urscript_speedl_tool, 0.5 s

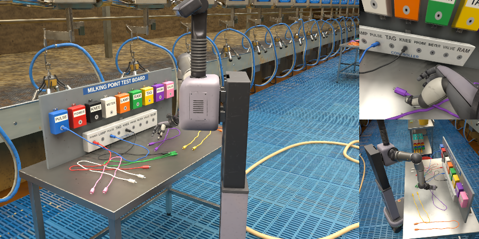R -136 685 1888, -50 78 -38, -61 0 80, 29, tips 13 11 105, 13 68 106, 5 37 62, -8 33 55. Base. Camera 1530, 0 30 95, 100 0 0

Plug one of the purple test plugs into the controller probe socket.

speedl(in_tool([0.006, -0.014, 0.087, 0.09, -0.01, -0.09]), a=5)
rq_move(205)
set_thumb([0.000, 0.016, 0.000])
set_index([0.000, -0.020, 0.000])
set_middle([0.000, 0.000, 0.000])
set_ring([0.000, 0.000, 0.000])
set_base([0.000, 0.000, 0.000])
